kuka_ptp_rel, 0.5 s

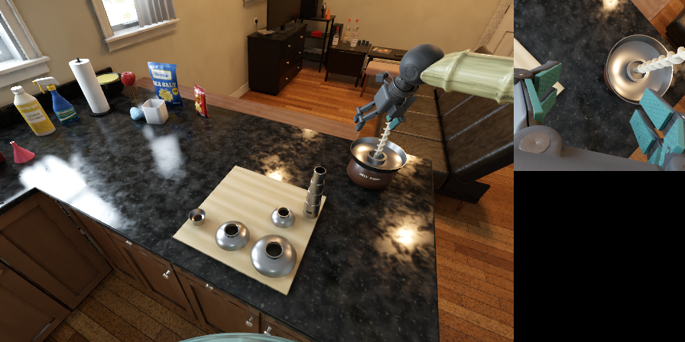R joints 112 37 70 94 93 63 35, 887 -116 333, 39 15 -91, 37 -93 0, 96. Torso joints 799. Base. Head 18 42. Camera 130 25 740, 71 23 -67, 31 -95 0

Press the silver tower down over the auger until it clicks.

PTP_REL {A1 1.09, A2 -0.28, A3 -0.92, A4 14.03, A5 -5.66, A6 -1.02, A7 13.12}
